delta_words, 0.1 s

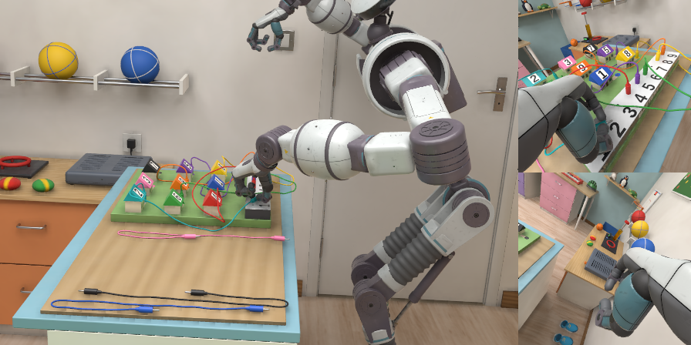R 34 287 2571, 0 100 0, -100 0 9, 8, tips 24 39 134, 26 79 135, 9 55 93. L 18 621 1822, 18 94 29, 84 1 -54, 0, tips 24 -43 133, 27 -71 135, 9 -54 85. Base. Camera 688, 1 28 96, 100 -5 0

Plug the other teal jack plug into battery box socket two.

R open 1t500499499i500500501m500499500 L right 1 away 4 tipaway 0 open 1t500498500i500501500m500500500 B500500500
